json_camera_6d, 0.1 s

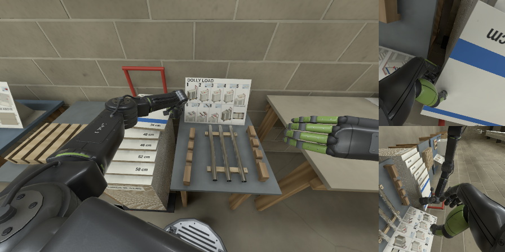R 281 30 318, -19 -10 98, -98 -4 -20, 57, tips 15 11 124, 21 83 125, 3 82 126, -12 82 122, -28 84 110. L -138 -92 829, -66 -18 73, -43 -71 -56, 13, tips 9 -32 123, 26 -58 126, 4 -62 127, -12 -66 123, -28 -55 109. Base. Head 21 46. Camera 634, 0 -70 -72
{"right": {"position": [0.281, 0.030, 0.318], "rotation": [-0.064, 0.994, 0.091, -0.979, -0.044, -0.199], "gripper": 0.057, "thumb": [0.015, 0.011, 0.124], "index": [0.021, 0.083, 0.125], "middle": [0.003, 0.082, 0.126], "ring": [-0.012, 0.082, 0.122], "little": [-0.028, 0.084, 0.110]}, "left": {"position": [-0.138, -0.092, 0.829], "rotation": [-0.615, 0.685, -0.390, -0.430, -0.706, -0.562], "gripper": 0.013, "thumb": [0.009, -0.032, 0.123], "index": [0.026, -0.058, 0.126], "middle": [0.004, -0.062, 0.127], "ring": [-0.012, -0.066, 0.123], "little": [-0.028, -0.055, 0.109]}, "base": [0.000, 0.000, 0.000], "head": [0.361, 0.799]}

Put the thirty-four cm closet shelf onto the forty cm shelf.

{"right": {"position": [0.281, 0.030, 0.317], "rotation": [-0.063, 0.994, 0.091, -0.979, -0.044, -0.198], "gripper": 0.057, "thumb": [0.016, 0.010, 0.124], "index": [0.021, 0.083, 0.125], "middle": [0.003, 0.082, 0.126], "ring": [-0.012, 0.083, 0.122], "little": [-0.027, 0.084, 0.110]}, "left": {"position": [-0.138, -0.091, 0.830], "rotation": [-0.608, 0.693, -0.387, -0.460, -0.705, -0.540], "gripper": 0.000, "thumb": [0.012, -0.036, 0.122], "index": [0.027, -0.055, 0.125], "middle": [0.004, -0.060, 0.126], "ring": [-0.012, -0.064, 0.122], "little": [-0.028, -0.055, 0.109]}, "base": [0.000, 0.000, 0.000], "head": [0.360, 0.799]}
